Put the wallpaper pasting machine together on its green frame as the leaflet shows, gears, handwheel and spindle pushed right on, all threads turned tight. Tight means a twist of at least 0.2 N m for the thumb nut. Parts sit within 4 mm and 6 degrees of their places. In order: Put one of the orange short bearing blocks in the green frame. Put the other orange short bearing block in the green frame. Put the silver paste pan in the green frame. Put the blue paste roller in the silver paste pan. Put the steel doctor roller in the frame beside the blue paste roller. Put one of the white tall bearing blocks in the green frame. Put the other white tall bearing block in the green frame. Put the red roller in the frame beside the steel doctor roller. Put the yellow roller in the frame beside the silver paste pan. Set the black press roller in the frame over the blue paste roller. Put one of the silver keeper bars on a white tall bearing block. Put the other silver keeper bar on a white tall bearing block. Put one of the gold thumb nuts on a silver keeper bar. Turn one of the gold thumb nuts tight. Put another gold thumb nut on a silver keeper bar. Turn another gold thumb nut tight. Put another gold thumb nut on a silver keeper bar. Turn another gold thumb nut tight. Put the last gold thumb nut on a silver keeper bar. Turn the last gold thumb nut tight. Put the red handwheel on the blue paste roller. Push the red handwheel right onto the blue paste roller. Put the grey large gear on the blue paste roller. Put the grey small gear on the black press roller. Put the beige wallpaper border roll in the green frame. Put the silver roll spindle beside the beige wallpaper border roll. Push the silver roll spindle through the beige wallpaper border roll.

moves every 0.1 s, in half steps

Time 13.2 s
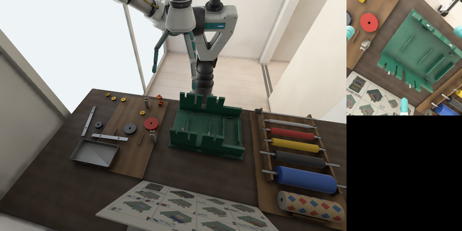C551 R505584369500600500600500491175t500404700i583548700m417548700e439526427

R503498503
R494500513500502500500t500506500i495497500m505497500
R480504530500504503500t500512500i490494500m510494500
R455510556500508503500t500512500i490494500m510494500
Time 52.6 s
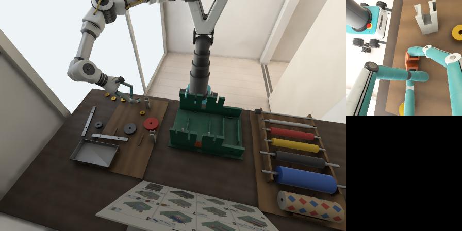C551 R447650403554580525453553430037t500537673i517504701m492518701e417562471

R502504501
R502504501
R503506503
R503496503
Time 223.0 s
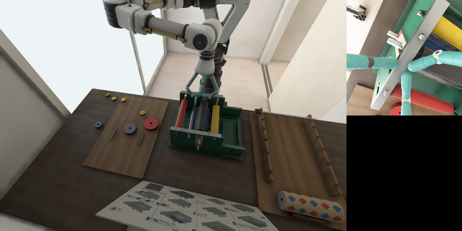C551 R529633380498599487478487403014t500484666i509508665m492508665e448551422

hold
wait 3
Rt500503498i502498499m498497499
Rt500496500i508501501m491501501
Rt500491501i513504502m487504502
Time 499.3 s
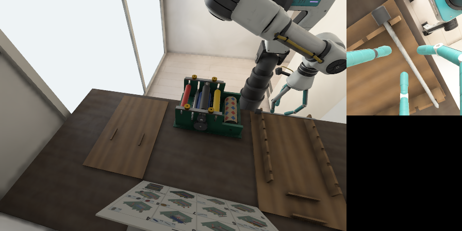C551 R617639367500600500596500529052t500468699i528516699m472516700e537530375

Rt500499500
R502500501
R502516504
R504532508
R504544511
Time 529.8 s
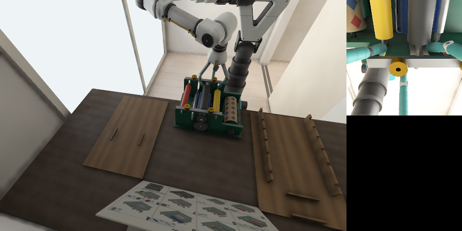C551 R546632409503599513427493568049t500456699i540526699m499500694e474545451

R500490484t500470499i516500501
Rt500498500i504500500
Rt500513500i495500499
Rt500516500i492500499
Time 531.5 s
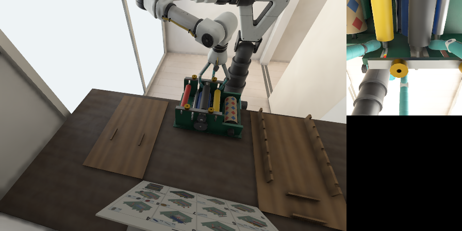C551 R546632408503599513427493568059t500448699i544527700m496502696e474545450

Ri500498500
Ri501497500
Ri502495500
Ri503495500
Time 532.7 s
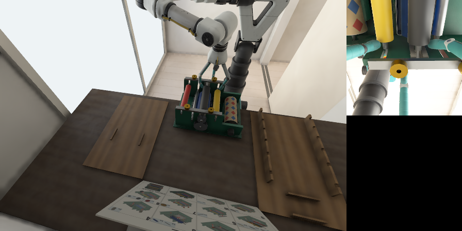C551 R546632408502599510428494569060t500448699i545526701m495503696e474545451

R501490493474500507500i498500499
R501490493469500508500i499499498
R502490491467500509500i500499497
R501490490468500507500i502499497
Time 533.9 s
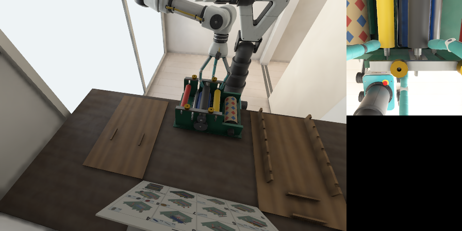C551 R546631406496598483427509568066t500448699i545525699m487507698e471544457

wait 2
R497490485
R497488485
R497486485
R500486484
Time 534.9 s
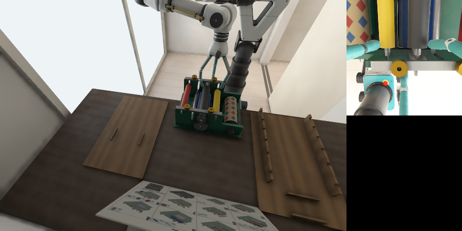C551 R546629405496598483427509568067t500448699i545525699m486508699e471543457

hold
hold
hold
Rm484509500
Rm485509500
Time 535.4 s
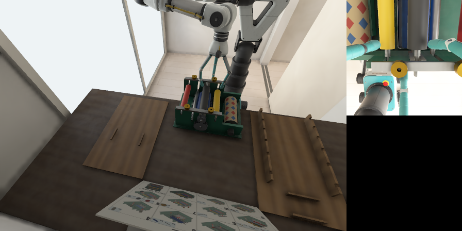C551 R545628404496598481427510568073t500448699i545525699m478512699e471543457

Rm486508499
R503498500m484509499
Rm493504500
Rm499501501
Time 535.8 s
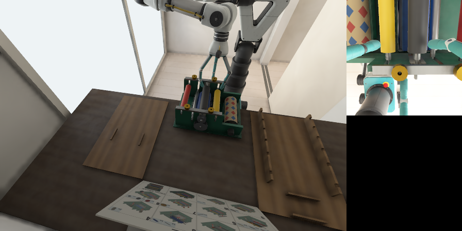C551 R545628403495598481427510568084t500448699i545525699m463521698e471543457

Rm504498501
hold
hold
hold
R505480504t500506500i495498500m504498500e498488509
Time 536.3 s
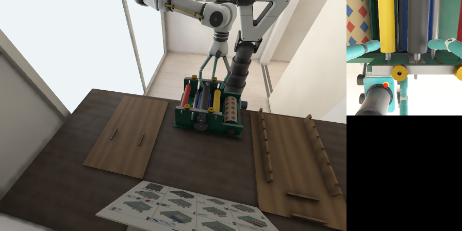C551 R545628403495598481427510568081t500449699i545525699m467519699e471543457

R505462507t500511500i490495500m509495500
R505444509t500512500i489494500m504498500
R507440511500502500500t500512500i490494500m504498500
R506448508501512498500t500512500i490494500m500500501
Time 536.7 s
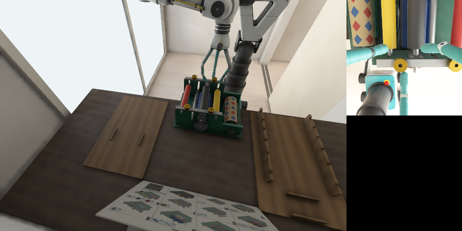C551 R545620404495598481428510568056t500465699i532518700m473515699e471540459

R508462506503522497500t500504499i495497499m506496499
R510478506505534497500t500518495i477487493m525485492
R512488505507544495500t500503500i497498500m501500500
R513494503505548494500t500511498i487493497m509495497
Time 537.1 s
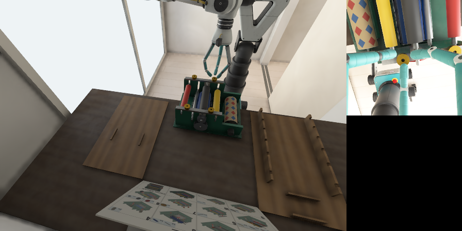C551 R547617405495599484442510581030t500476698i518511697m484509697e472538457

R510496503506550492500t500493503i509505504m487508504e506492492
R512498505506550492500e504496493
R510496503506550492500e505494494
R512496502505550494500e504498493
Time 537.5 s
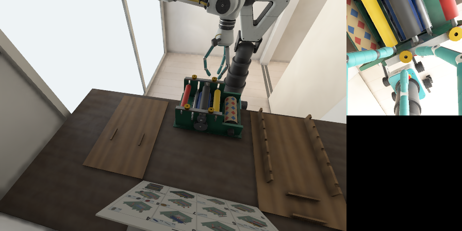C551 R548617406495599489467508594044t500472700i524514700m476514700e474536454

R510498503505550494500
R512498505505550494500
R512498505508552494500
R512498505508552494500
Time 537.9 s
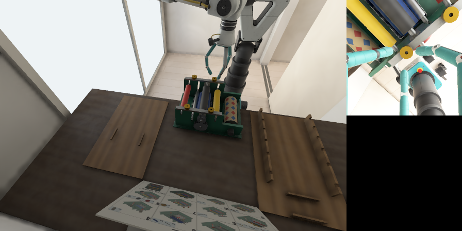C551 R550617407496600494496506600044t500472700i525514700m476514700e475536452

R510498503506550492500
R510498503505544494500
R509496502504536495500
R506496502503524497500
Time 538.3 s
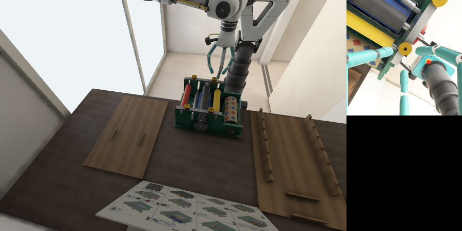C551 R551617407499600497518503598044t500472700i525514700m476514700e475537451

R504498501
hold
hold
hold
R504512501
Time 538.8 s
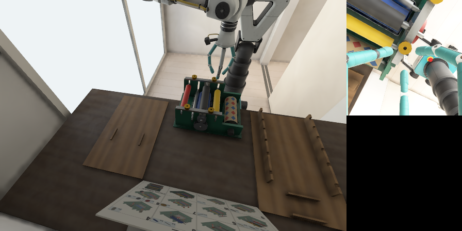C551 R551617407499600498523502597044t500472700i525514700m476514700e475537451

R502528501
R502542501
R502546501e494518500
R502546501e498514499
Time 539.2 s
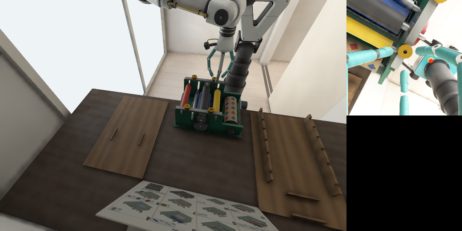C551 R551621407499600498523502597044t500472700i525514700m476514700e475539451

R503542500e496516502
R503536500e496518502
R503532500e495518503
R502520501
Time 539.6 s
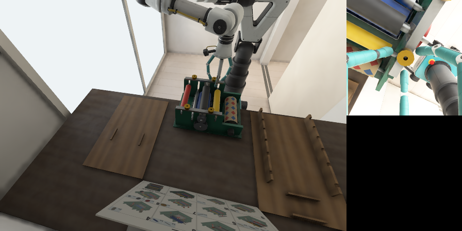C551 R551629407499600498523502597044t500472700i525514700m476514700e475541450

R503510503
hold
hold
hold
Rt500505500i495497500m505497500
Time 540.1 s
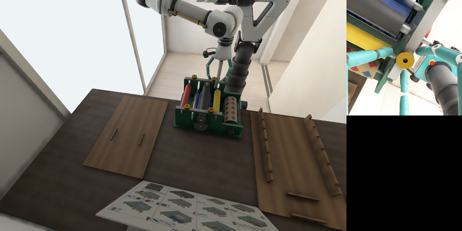C551 R551631407499600498523502597044t500472700i525514700m476514700e475542449

hold
Rt500505500i495497500
Rt500505500i495497500m505497500
Rt500505500i495497500
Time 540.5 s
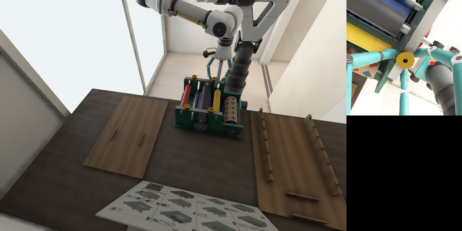C551 R551631407499600498523502597030t500478700i518511700m481511700e475542449

Rt500505500i495497500m505497500
Rt500505500i495497500m505497500
Rt500505500i495497500m504497500
Rt500501500i495497500m505497500
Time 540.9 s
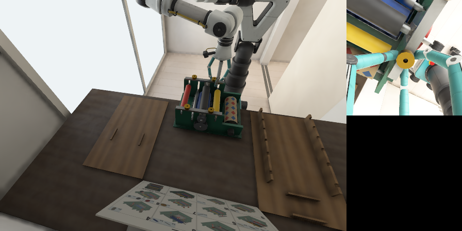C551 R551631407499600498523502597016t500484700i512507700m488507700e475542449

Ri499499500m505497500
Rt500509497i490494496m509495496
Rt500527489i470482484m528483485
Rt500542480i455473470m543473471
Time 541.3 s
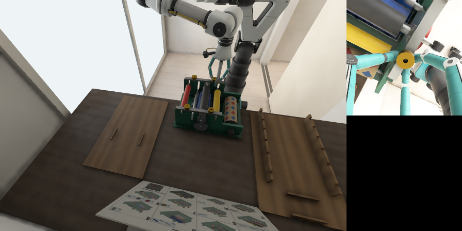C551 R551631407499600498523502597006t500486699i504505698m495505697e475542449

Rt500546475i456470466m544470467
Rt500545476i457469468m543469468
Rt500543477i454470465m545471466
Rt500543478
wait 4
R503492503
R503490503
R503488503
R503484503
R503482503
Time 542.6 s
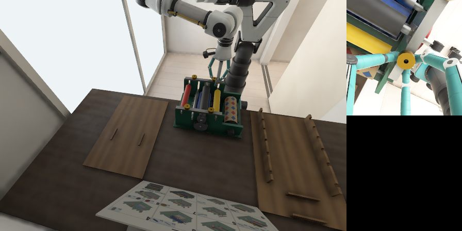C551 R551631407499600498523502597005t500487698i503506697m496506697e475542449

R503480500
R503478500
R503476500
hold
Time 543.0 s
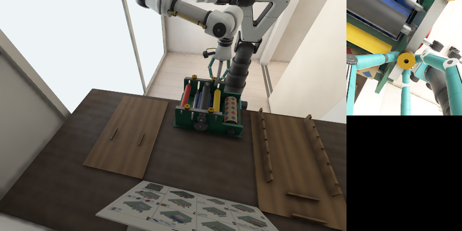C551 R551630407499600499523501597005t500488698i503506697m496506697e475542449

R503476500
hold
Rm545470466
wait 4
R503478497
hold
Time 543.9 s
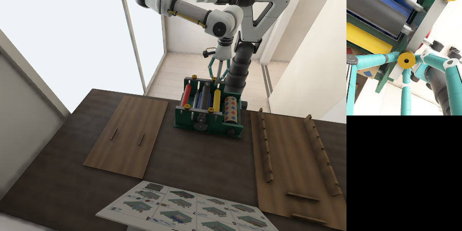C551 R551630406499600499523502597005t500488698i503506697m496506697e475542449

R502478494
R501478493
R501478493
R502478491
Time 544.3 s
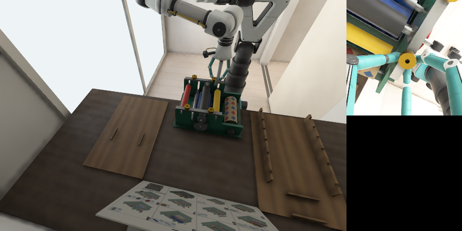C551 R551630406499600499523501597006t500490698i503508698m496508698e475542449

R502478491
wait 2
R501478493
hold
R501478493
R502476491
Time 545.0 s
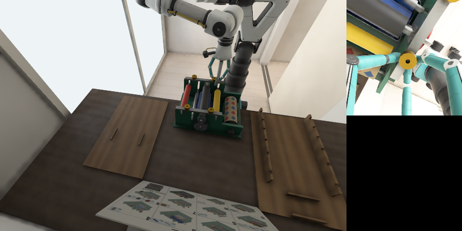C551 R551630406499600499523501597006t500490697i503509698m496509698e475542449

R501476490
R501474490
R501474490m545467465
R501474490
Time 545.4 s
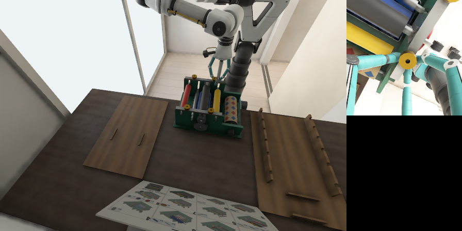C551 R550629405499600499523501597006t500490697i503509698m496509698e475542449

R501474490
R501474490
R501472490
hold
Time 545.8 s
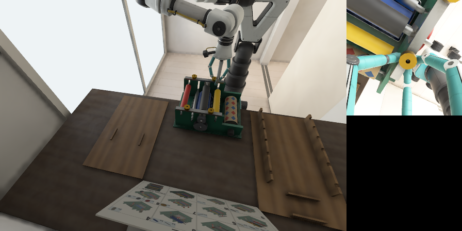C551 R550629405499600499523501597007t500491697i503509698m496509698e475541449

R501474490
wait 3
R501476490
R500476487
hold
R499476483
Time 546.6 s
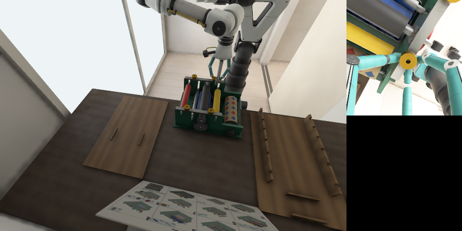C551 R550628405499600499523501597007t500492697i503510698m496510698e475541449

R498476480
R498478477
R496478473
R496478471
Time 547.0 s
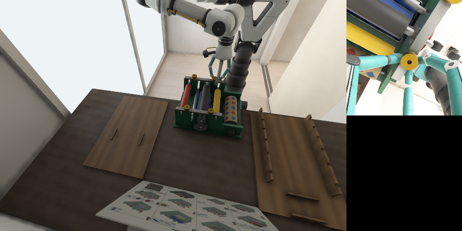C551 R550628404500600500523500597008t500494696i502512699m496512698e476541448

R496478468
R494480466i455462463m546463464
R494480466
R493482468t500534481
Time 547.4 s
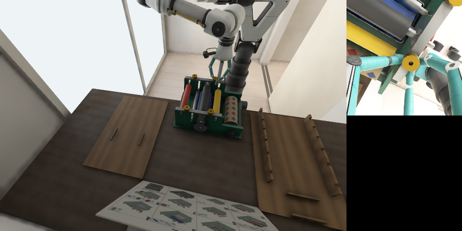C551 R550628402500600500523500597010t500496696i502515699m496515699e476541447

R493482468
R492482469
hold
R492482475
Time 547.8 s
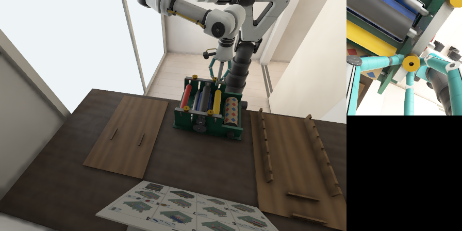C551 R550627401500600500523500597010t500497696i501515698m495515699e476542447

hold
hold
hold
hold
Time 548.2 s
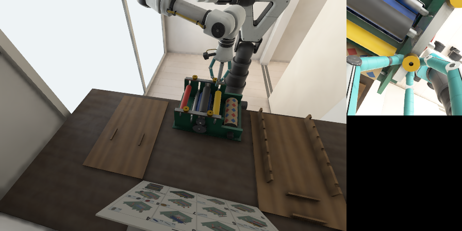C551 R550628400500600500523500597010t500497696i501515698m495515699e476542447

hold
R493482481
R490482478
R489482475
R488482471
R486482467
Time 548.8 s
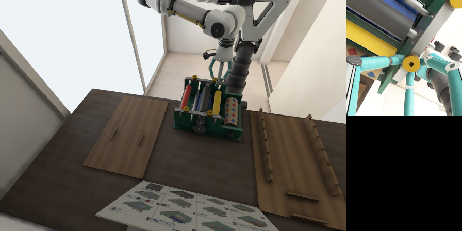C551 R550627400500600500523500597011t500497695i501516698m495516699e476542447

R483482465
R482484462
R481486460t500531482m548459463e498490506
R484484466
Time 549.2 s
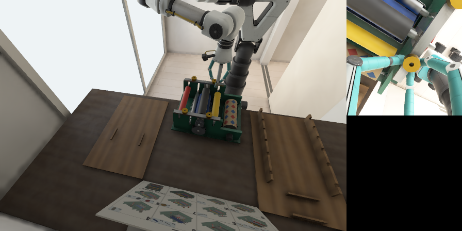C551 R548627397500600500523500597011t500498695i501516698m495516699e476542447

R488480471
R489478473
R487480468
R484482466
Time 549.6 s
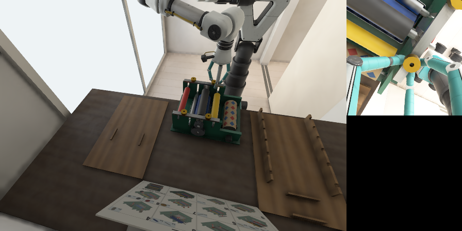C551 R548628396500600500523500597011t500498695i501517698m495516699e477541446

R484482463
R481484460
R481486460
R483484465
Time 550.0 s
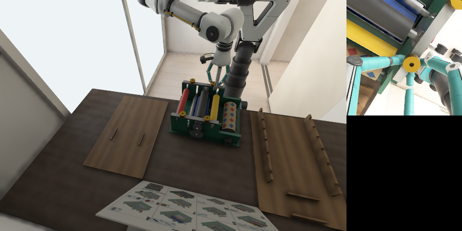C551 R546628392500600500523500597011t500498695i501516698m495516699e477542446

R488480471
R488478471
R486480470
R484482466
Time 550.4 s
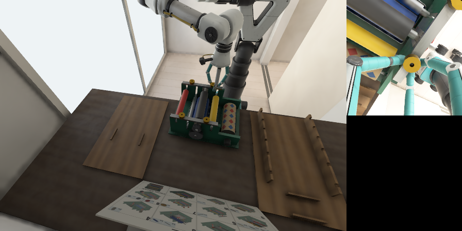C551 R545627391500600500523500597012t500498695i500517698m494517699e477542445

R483484465
R481484460
R481486460
R482484462
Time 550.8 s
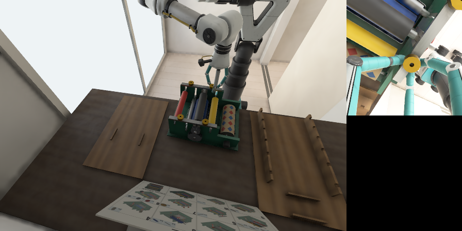C551 R544628388500600500523500597011t500498695i501516698m494516699e477542445

R486480470
R488478474
R486478473
R486480473
